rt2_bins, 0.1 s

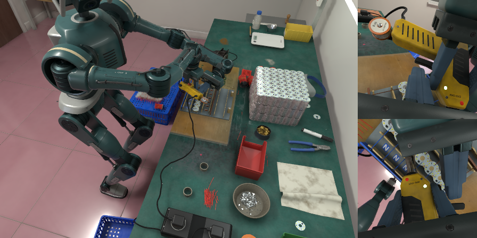R 439 110 97, 4 3 -100, 83 -56 1, 46. L 483 76 96, -54 -80 -25, -83 56 0, 0. Base. Camera 550 -822 868, -12 67 -73, 98 19 1

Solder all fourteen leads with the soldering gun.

0 128 128 128 128 128 128 170 128 128 128 128 128 128 246 128 128 128
